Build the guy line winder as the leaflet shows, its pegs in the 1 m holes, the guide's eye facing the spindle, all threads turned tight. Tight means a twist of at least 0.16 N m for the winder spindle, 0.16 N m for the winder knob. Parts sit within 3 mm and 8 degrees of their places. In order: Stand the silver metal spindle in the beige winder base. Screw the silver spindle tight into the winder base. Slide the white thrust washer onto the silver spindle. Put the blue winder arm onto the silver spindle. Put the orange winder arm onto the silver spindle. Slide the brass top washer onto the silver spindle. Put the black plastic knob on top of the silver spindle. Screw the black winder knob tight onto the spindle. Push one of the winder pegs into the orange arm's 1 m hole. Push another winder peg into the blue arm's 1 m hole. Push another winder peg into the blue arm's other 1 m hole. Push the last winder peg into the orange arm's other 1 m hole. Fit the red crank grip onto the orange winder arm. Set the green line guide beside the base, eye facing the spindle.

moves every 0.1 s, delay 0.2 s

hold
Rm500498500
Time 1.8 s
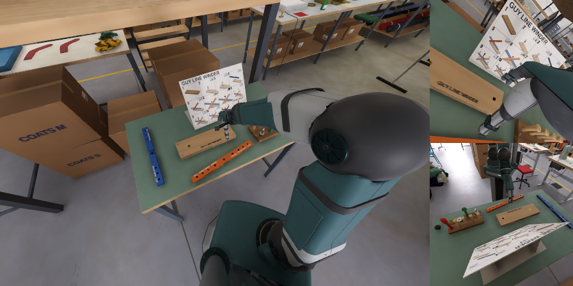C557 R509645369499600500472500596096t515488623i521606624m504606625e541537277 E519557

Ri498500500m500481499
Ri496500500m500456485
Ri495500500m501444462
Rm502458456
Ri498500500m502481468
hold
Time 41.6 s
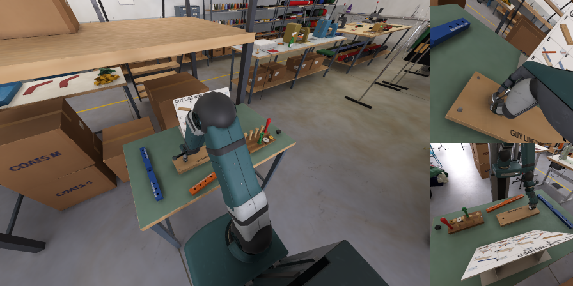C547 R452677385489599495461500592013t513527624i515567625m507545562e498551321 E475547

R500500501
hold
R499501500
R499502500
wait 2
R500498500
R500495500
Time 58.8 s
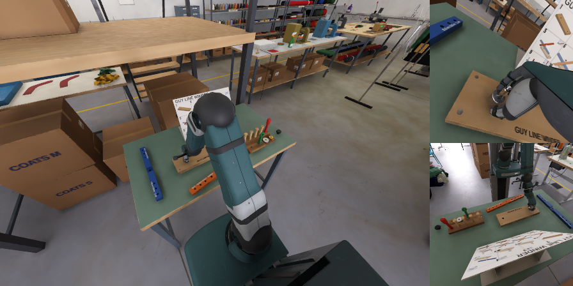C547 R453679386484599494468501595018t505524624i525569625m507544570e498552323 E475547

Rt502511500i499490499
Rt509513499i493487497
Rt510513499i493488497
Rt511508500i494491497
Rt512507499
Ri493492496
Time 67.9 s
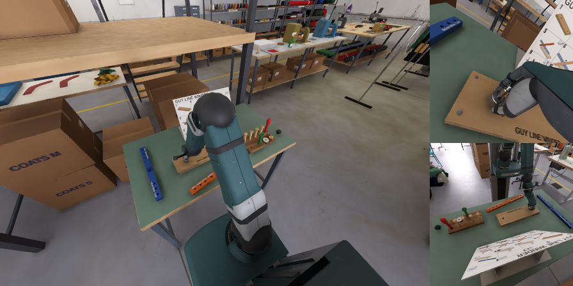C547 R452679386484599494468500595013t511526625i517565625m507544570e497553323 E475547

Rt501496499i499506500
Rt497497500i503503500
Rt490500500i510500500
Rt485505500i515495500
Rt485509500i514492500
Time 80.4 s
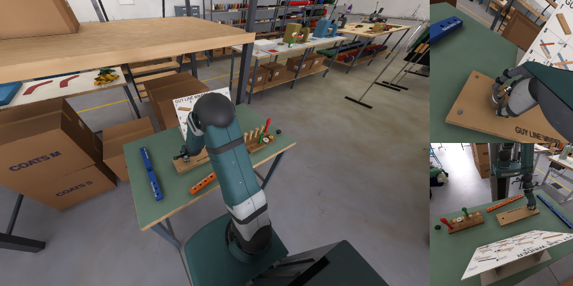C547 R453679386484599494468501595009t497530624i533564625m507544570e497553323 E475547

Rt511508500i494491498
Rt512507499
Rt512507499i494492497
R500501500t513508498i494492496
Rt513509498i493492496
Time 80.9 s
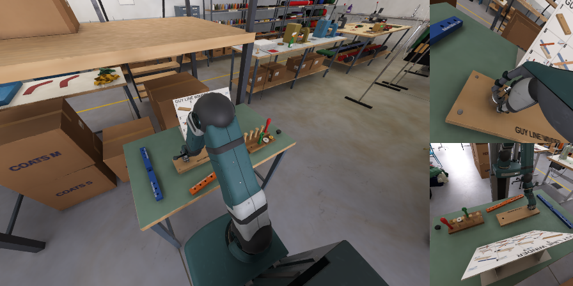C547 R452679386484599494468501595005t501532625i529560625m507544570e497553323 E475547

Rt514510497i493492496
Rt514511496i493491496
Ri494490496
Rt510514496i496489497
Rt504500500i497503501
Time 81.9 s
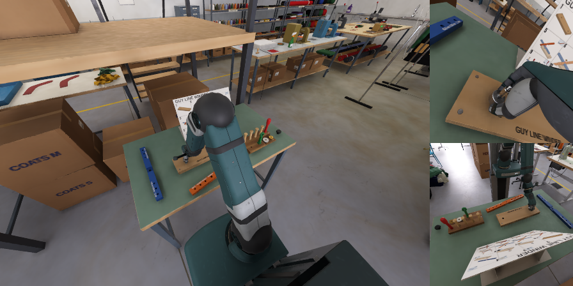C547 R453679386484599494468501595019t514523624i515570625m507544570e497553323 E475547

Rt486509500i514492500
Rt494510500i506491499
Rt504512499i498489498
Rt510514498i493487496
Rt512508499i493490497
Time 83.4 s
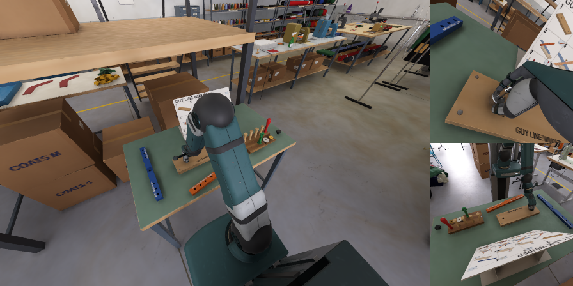C547 R452679386484599494468500595013t511526625i517565624m507544570e497553323 E475547

Rt502496499i500506500
Rt498497500i503504500
Rt491500500i509501500
Rt485504500i514496500
Rt485508500i515492500
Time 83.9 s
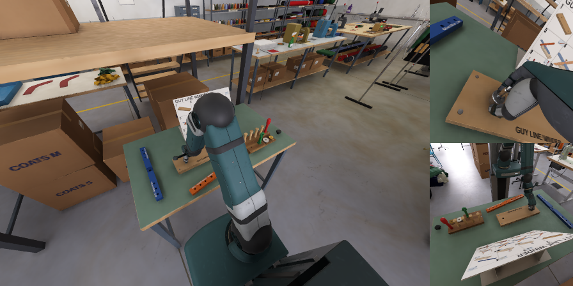C547 R453679386484599494468501595020t513522624i517571625m507544570e497553323 E475547

Rt491509500i509491500
Rt500511500i501490499
Rt508513499i494488497
Rt510513499i492488497
Rt511508500i494491498
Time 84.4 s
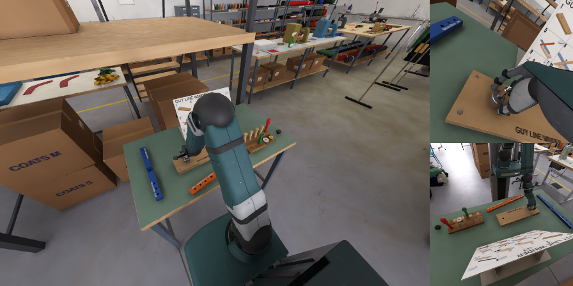C547 R453679386484599494468501595004t498533624i531560624m507544570e497553323 E475547

Rt511507499i494492497
Rt512508498i494492496
Rt513508498i493492496
Rt513509497i493492496
Rt513511497i493491496
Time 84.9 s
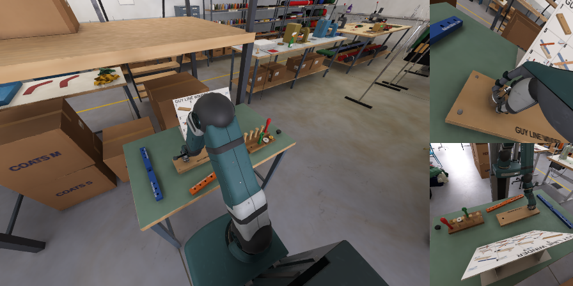C547 R452679386484599494468501595007t502531624i527561625m507544570e497553323 E475547

Rt513512496i494490496
Rt512513496i496490497
Rt510514496i497489497
Rt504499499i498503500
Rt502496499i499506500
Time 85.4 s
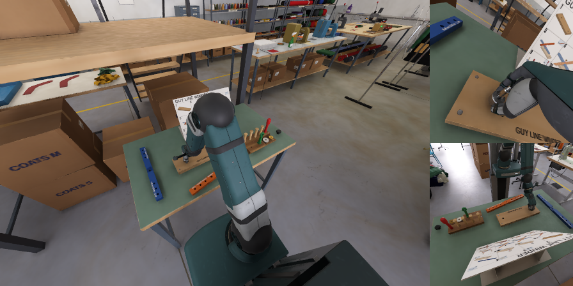C547 R452679386484599494468500595014t512526624i517565624m507544570e497553323 E475547

Rt500496500i501506500
Rt494498500i506503500
Rt487502500i512498500
Rt483507500i515493500
Rt487509500i511491500
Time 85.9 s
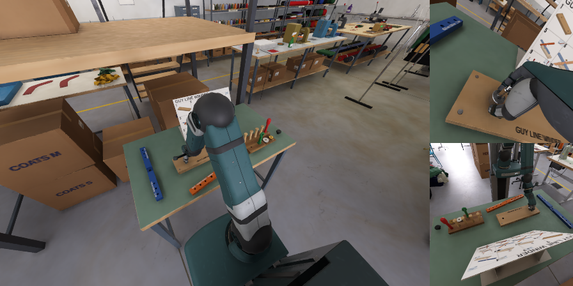C547 R453679386484599494468501595020t511522624i519571624m507544570e497553323 E475547

Rt496510500i504491499
Rt506512499i497489498
Rt510513499i493487497
Rt512508500i494491498
hold
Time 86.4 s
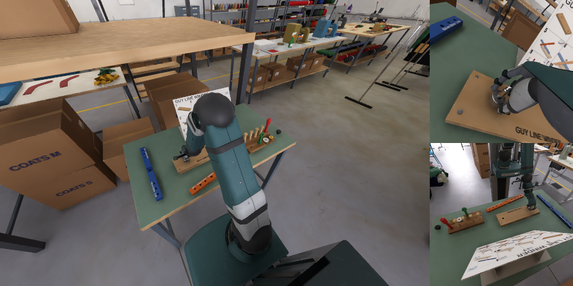C547 R453679386484599494468501595003t499533624i531559624m507544570e497553323 E475547

Rt512507499i494492497
Rt512508498i493492496
Rt513509498i493492496
Rt514510497i493492496
Rt513511497i493491497
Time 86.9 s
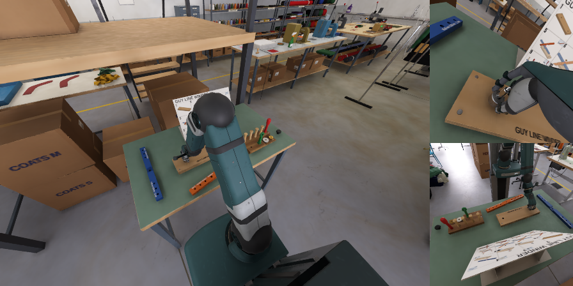C547 R452679386484599494468500595008t503530624i526562625m507544570e497553323 E475547

Rt513513496
Ri496489497
Rt505500499i497502500
Rt503497500i498505500
Rt501496500i499506500
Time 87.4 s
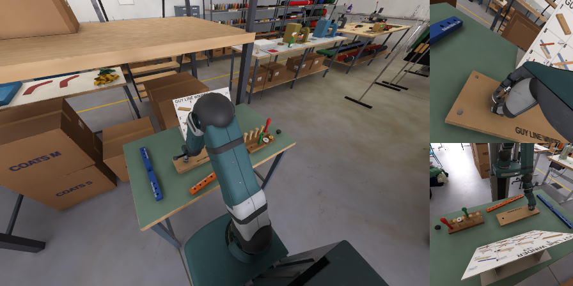C547 R452679386484599494468500595014t513526625i516565625m507544570e497553323 E475547

Rt497497500i503503500
Rt490500500i510500500
Rt485505500i515495500
Rt485509500i514492500
Rt492510499i507491499
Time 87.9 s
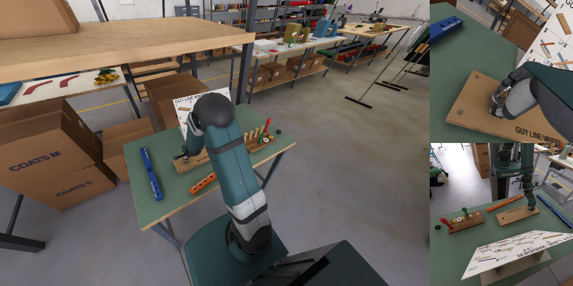C547 R453679386484599494468501595019t508523625i522570625m507544570e497553323 E475547

Rt502511499i499490498
Rt509513499i493488497
Rt510512499i493488497
Rt512507500i495491498
Ri495492497
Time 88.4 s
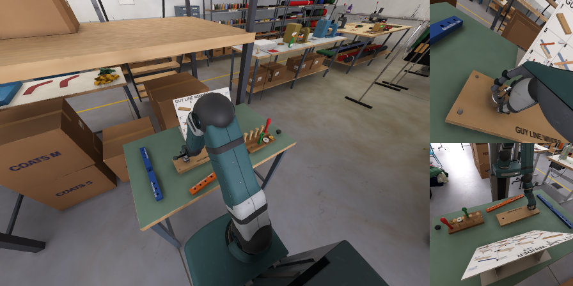C547 R453679386484599494468501595003t499534624i530560624m507544570e497553323 E475547

Rt513507499i494492497
Rt513508498i492492496
Rt514509497
Rt514511497i493491496
Rt513512496i494490496
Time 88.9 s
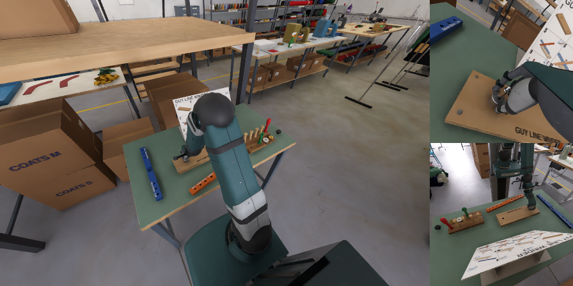C547 R452679386484599494468500595009t503529625i525563625m507544570e497553323 E475547

Rt512513496i495490496
Rt510514496i497489497
Rt504499499i498504500
Rt502496500i499506501
Rt499496500i501505500
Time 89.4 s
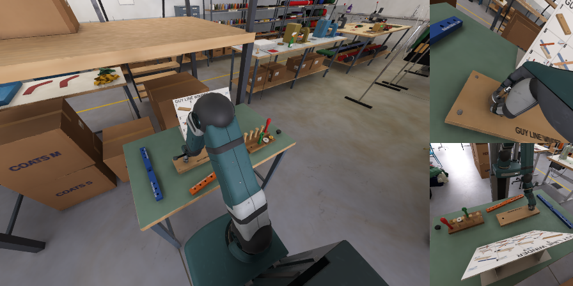C547 R452679386484599494468500595014t513526625i515565624m507544570e497553323 E475547

Rt493499500i507502500
Rt486503500i513497500
Rt484508500i516493500
Rt489509500i511492500
Rt498510500i502491499
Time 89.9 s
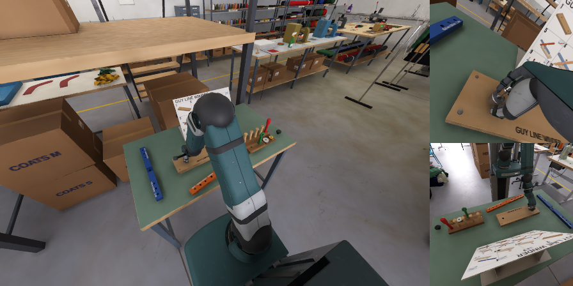C547 R453679386484599494468501595017t504524625i525569625m507544570e497553323 E475547

Rt507512499i495488497
Rt511513498i493487496
Rt511508499i494491497
R500500500t511507499
Rt512507499i493492497
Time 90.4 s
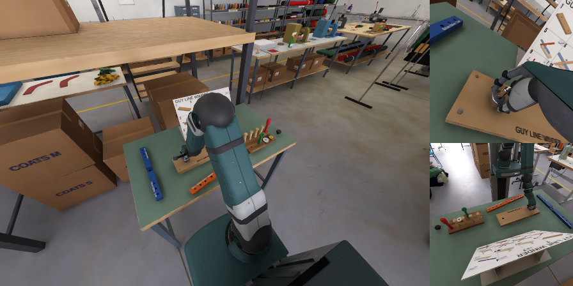C547 R453679386484599494468501595003t499534624i530559624m507544570e497553323 E475547

Rt512508499i493492497
Rt513509498i493492497
Rt513511497i493491496
Rt514512496i494491496
Ri495490496
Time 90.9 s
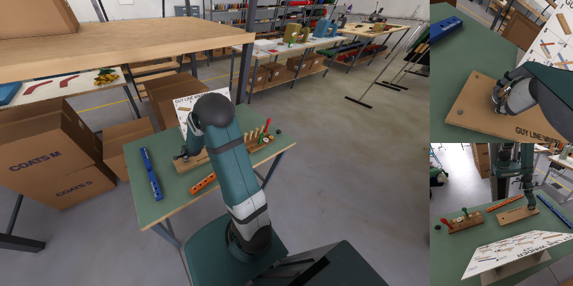C547 R452679386484599494468500595010t504529625i524563625m507544570e497553323 E475547

Rt511514496i497489497
Rt505499499i497502500
Rt503497499i498505500
Rt501496500i500505500
Rt495498500i504503500
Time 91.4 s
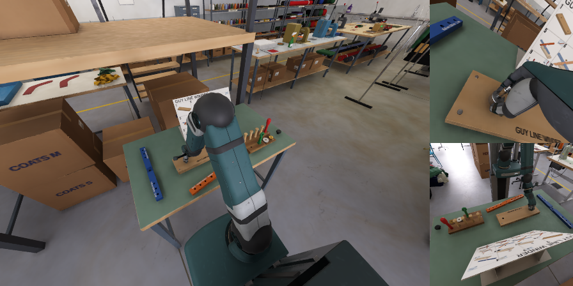C547 R452679386484599494468500595015t514525624i516567625m507544570e497553323 E475547

Rt488501500i511499500
Rt484506500i515494500
Rt486508500i514492500
Rt494509500i506491500
Rt504512499i498490498
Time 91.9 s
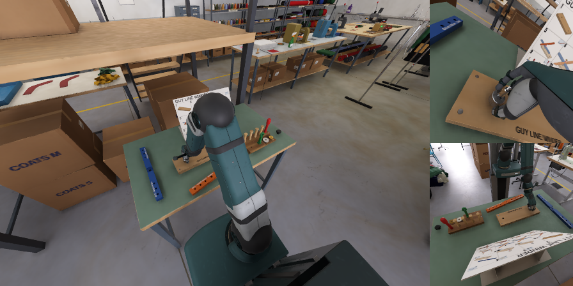C547 R453679386484599494468501595015t501526624i528567625m507544570e497553324 E475547

Rt510514499i492487497
Rt512509500
Rt511507500i494491497
Rt512507499i494492496
Rt512508498i493492496
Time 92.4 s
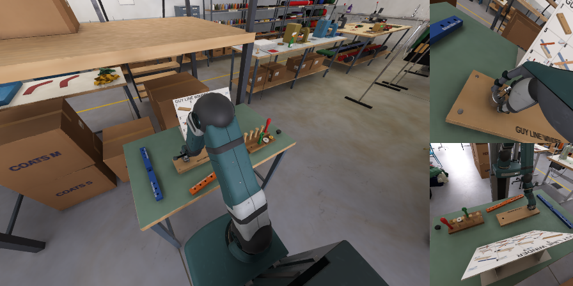C547 R453679386484599494468501595004t500533625i529560625m507544570e497553324 E475547

Rt513509497i493492496
Rt513510497i493491496
Rt513511497i494491497
Rt512513497i494490497
Rt511514496
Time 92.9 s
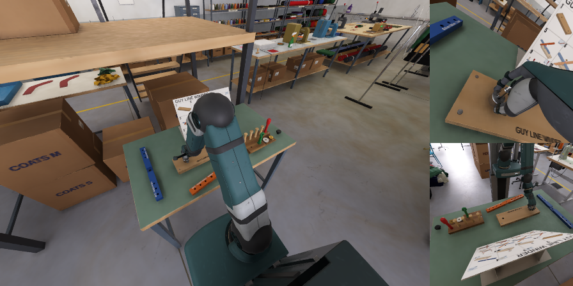C547 R452679386484599494468500595011t506528625i522564624m507544570e497553323 E475547

Rt505500499i496502500
Rt503498499i498504500
Rt502496500i499506500
Rt498497500i502504500
Rt491499500i508501500
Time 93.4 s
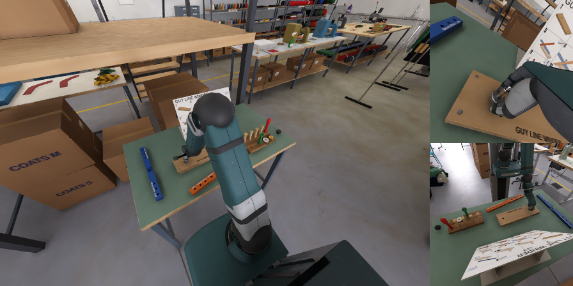C547 R453679386484599494468500595017t514524624i515569625m507544570e497553324 E475547

Rt485504500i514496500
Rt485508500i515492500
Rt491509500i509491500
Rt500511500i501490499
Rt508513499i494488497
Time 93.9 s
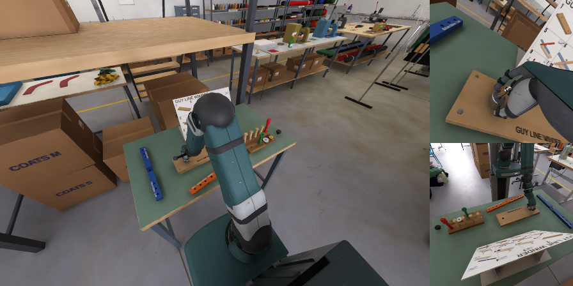C547 R453679386484599494468501595013t498527625i531566625m507544570e497553324 E475547

Rt511513498i493487496
Rt511508499i494491497
Rt511507499
Rt512507499i493492497
R500500500t513508498i493492496
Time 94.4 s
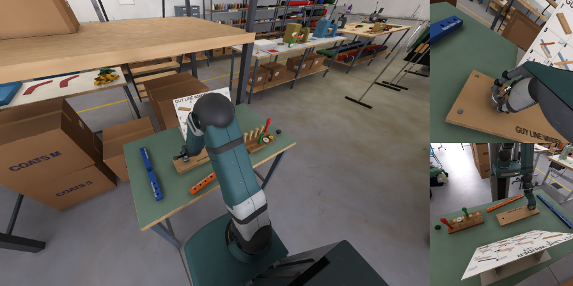C547 R453679386484599494468501595004t500533624i530560625m507544570e497553324 E475547

Rt513509498i492492496
Rt514511497i493491496
Rt513512496i493491496
Rt512513496i495490497
Rt510514496
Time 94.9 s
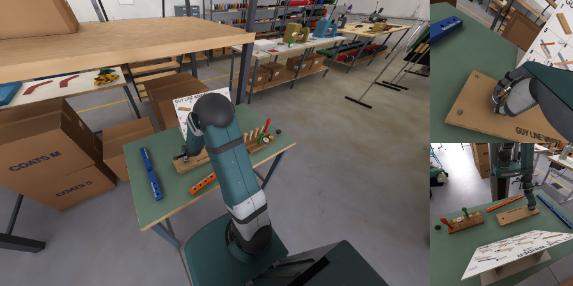C547 R452680386484599494468500595012t507527625i521564625m507544570e497553324 E475547

Rt504499499i498503500
Rt502496499i499505500
Rt500496500i501505500
Rt494498500i506503500
Rt487502500i512498500
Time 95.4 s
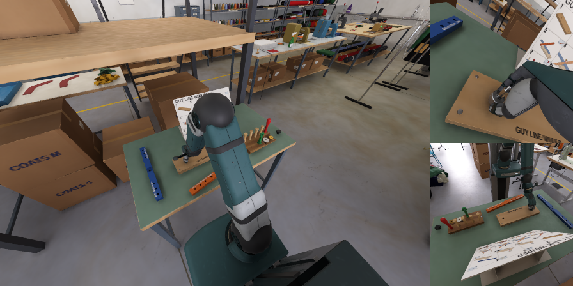C547 R453680386484599494468500595018t515524624i515569624m507544570e497553324 E475547

Rt484507500i515494500
Rt488509500i512491500
Rt496510500i504491499
Rt505512500i496489498
Rt510513499i493487497
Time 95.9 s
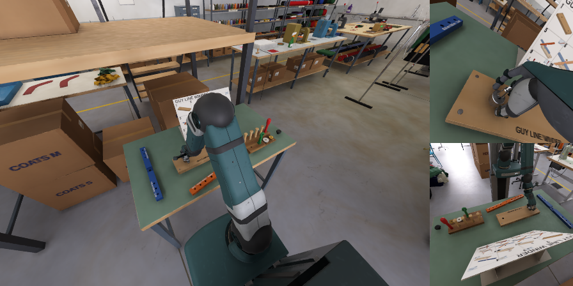C547 R453679386484599494468501595010t498529624i532564625m507544570e497553324 E475547

Rt512508500i494491498
Rt511508499i494492497
Rt511508499i493492497
Rt512508498i493492496
Rt513509497i493492496
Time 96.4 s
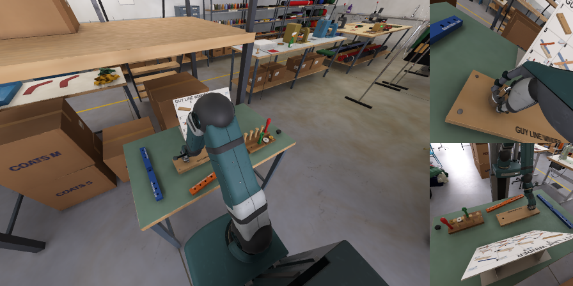C547 R453679386484599494468501595005t501532625i529560625m507544570e497553324 E475547

Rt513510497i493491496
Rt513512496i494491496
Rt512513497i495490497
Rt511514496i496489497
Rt505500499i496502500
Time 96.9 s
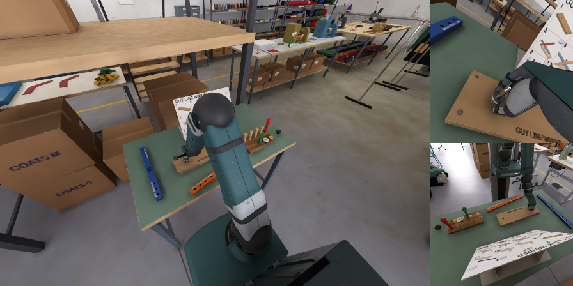C547 R452680386484599494468500595013t509527625i520565624m507544570e497553324 E475547

Rt502497499i498504500
Rt501496499i500505500
Rt497497500i504503500
Rt490500500i510500500
Rt485505500i515495500
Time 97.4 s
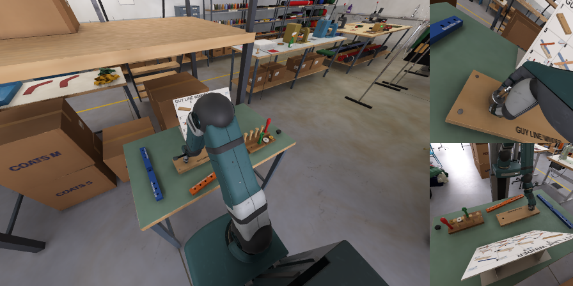C547 R453679386484599494468501595019t514523624i515570625m507544570e497553324 E475547

Rt485509500i514492500
Rt492510500i507492500
Rt502511500i499490499
Rt509513499i494488497
Rt510512499i493488496
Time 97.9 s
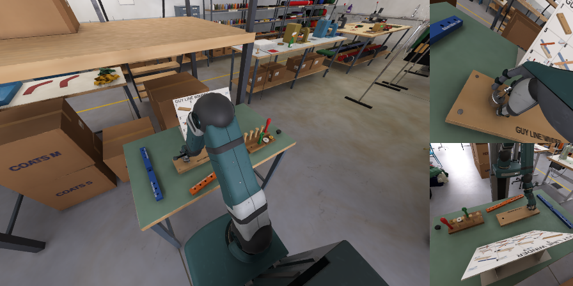C547 R453679386484599494468501595007t497531624i532562625m507544570e497553324 E475547

Rt511508500i494491497
Rt512507500i494492497
Rt513507499i494492497
Rt513508498i493492496
Rt513509497i492491496
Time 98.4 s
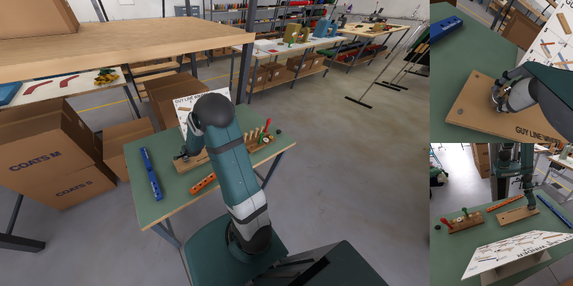C547 R453679386484599494468501595006t501532625i528561625m507544570e497553324 E475547

Rt513511497i492491496
Rt513512496i494490496
Rt512514496i496489496
Ri498489497
Rt504498499i498503500
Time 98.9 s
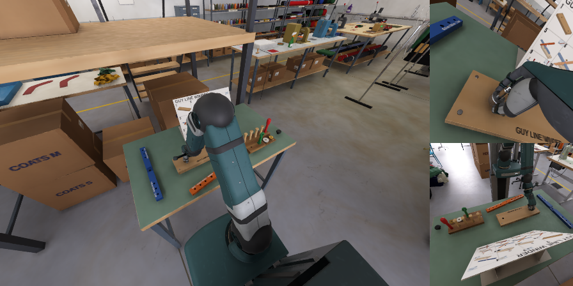C547 R452680386484599494468500595013t510526625i518565624m507544570e497553324 E475547

Rt502496499i499506500
Rt499496499i501505500
Rt492499500i507502500
Rt486503500i513497500
Rt484508500i515493500
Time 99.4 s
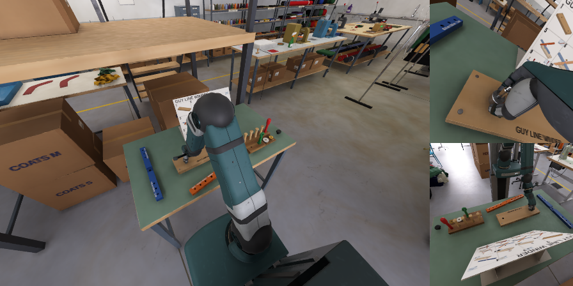C547 R453679386484599494468501595020t514523624i516570624m507544570e497553324 E475547

Rt489509500i511492500
Rt498510500i503491499
Rt507512500i496488498
Rt510513499i492487497
Rt512508500i494491498
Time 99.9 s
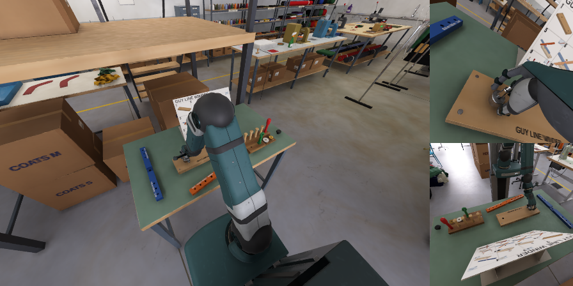C547 R453679386484599494468501595005t498532624i532561624m507544570e497553324 E475547

Ri494492497
Rt512507499i494492496
R500501500t512508498i493492496
Rt513509497i493492496
Rt514510497i493491496
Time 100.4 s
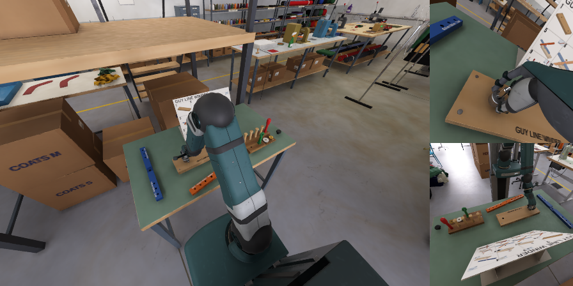C547 R452679386484599494468501595007t502531625i528561625m507544570e497553324 E475547

Rt513512496i493491496
Rt512513496
Rt510514496i496489497
Rt504500500i497502501
Rt503497500i499505501
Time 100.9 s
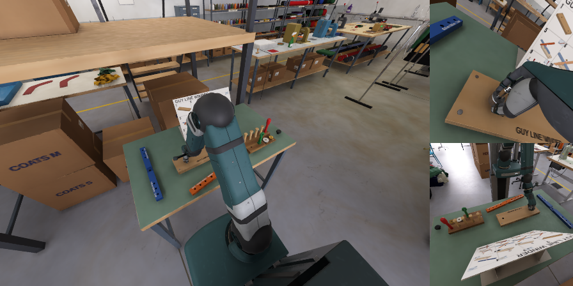C547 R452680386484599494468500595013t511526625i517565624m507544570e497553324 E475547

Rt501496499i501505500
Rt496497500i505503500
Rt489501500i511499500
Rt484506500i515494500
Rt485509500i513492500
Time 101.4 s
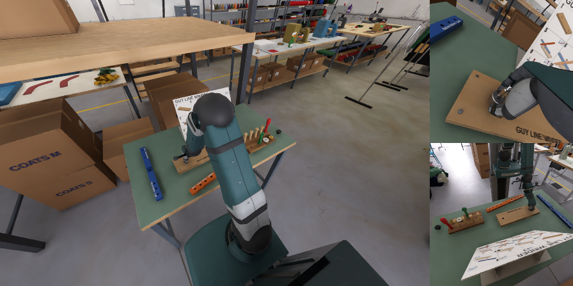C547 R453680386484599494468501595020t512522624i518571625m507544570e497553324 E475547

Rt494510500i506491499
Rt504512499i498490498
Rt510513499i492487497
Rt512508499
Ri494492497
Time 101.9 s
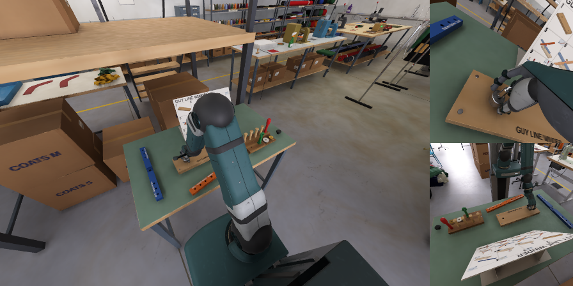C547 R453680386484599494468501595003t499534624i531559624m507544570e497553324 E475547

Rt512507499
Rt512508498i494492496
Rt513509498i493492496
Rt514509497i492492496
Rt515510497i493491496
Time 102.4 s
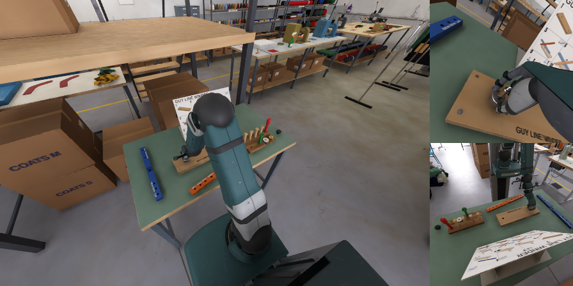C547 R452680386484599494468500595007t502531624i527561625m507544570e497553324 E475547

Rt515511497i494491497
Rt515512497i495490497
Rt508499500i495502500
Rt507497500i497504500
Rt506495500i499506500
